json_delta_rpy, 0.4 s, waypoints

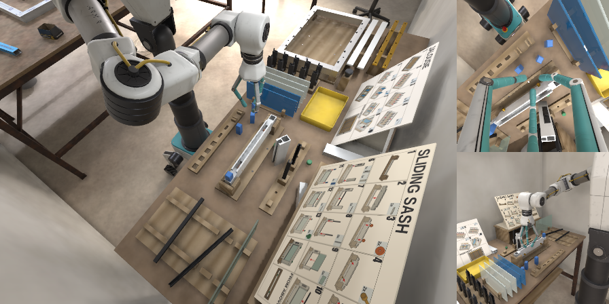R 414 -30 958, 0 -1 -100, 95 31 0, 32, tips 0 -22 199, 19 11 199, -19 11 199. Base. Camera 668 -545 1590, -31 40 -86, 86 51 -7

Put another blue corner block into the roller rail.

{"arm": {"position": {"x": -9.6, "y": 41.8, "z": -59.6}, "rotation": {"roll": 0.2, "pitch": 0.1, "yaw": 3.5}, "thumb": {"thumb_x": 0.0, "thumb_y": -0.1, "thumb_z": 0.0}, "index": {"index_x": 0.1, "index_y": 0.0, "index_z": -0.1}, "middle": {"middle_x": 0.0, "middle_y": 0.1, "middle_z": -0.2}}, "base": {"forward": 0.1, "left": 0.0, "turn_left": 0.0}}
